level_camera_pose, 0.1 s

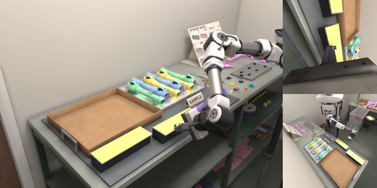R 150 590 827, -52 63 58, -43 -78 46, 0. Base. Camera 663, 0 46 89, 100 0 0
R537648457448563558457422546000 B500500500

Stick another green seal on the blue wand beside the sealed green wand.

R537646457448563558457422546000
